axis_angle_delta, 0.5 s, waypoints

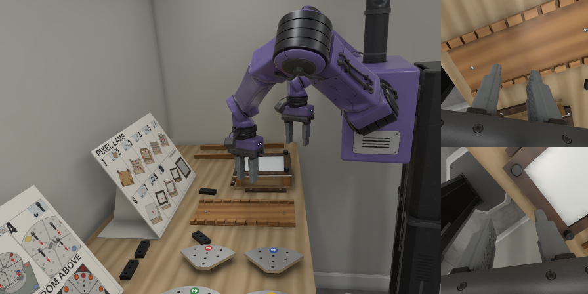R 270 -24 160, 1 0 -100, 94 -34 1, 50. L 380 219 129, 0 0 -100, 94 -34 0, 34. Base. Camera 123 1061 531, 35 -88 -33, -94 -34 -8

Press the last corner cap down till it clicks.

right position: -0.1 -0.2 0.1; rotation: -0.77 0.62 -0.11 0.3
left position: 0.0 0.1 0.0
